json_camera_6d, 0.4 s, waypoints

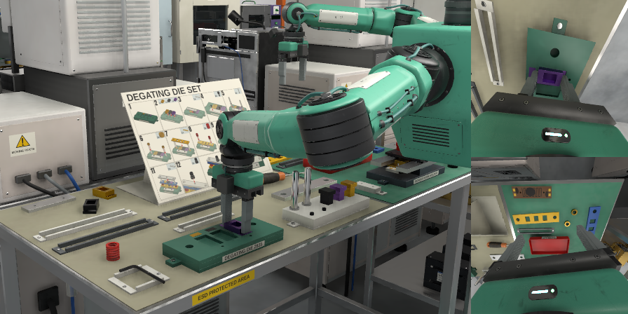R 186 -255 1966, -1 97 26, 60 -21 77, 110. L 2 142 1290, -2 97 26, 70 20 -69, 48. Base. Camera 522, 1 -96 -27
{"right": {"position": [0.186, -0.255, 1.966], "rotation": [-0.798, -0.162, 0.581, 0.603, -0.205, 0.771], "gripper": 0.110}, "left": {"position": [0.002, 0.142, 1.290], "rotation": [0.717, -0.170, 0.676, 0.697, 0.198, -0.689], "gripper": 0.048}, "base": [0.000, 0.000, 0.000]}

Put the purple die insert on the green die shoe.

{"right": {"position": [0.186, -0.254, 1.966], "rotation": [-0.798, -0.161, 0.581, 0.603, -0.207, 0.771], "gripper": 0.110}, "left": {"position": [0.003, 0.155, 1.294], "rotation": [0.715, -0.175, 0.677, 0.699, 0.198, -0.687], "gripper": 0.038}, "base": [0.000, 0.000, 0.000]}
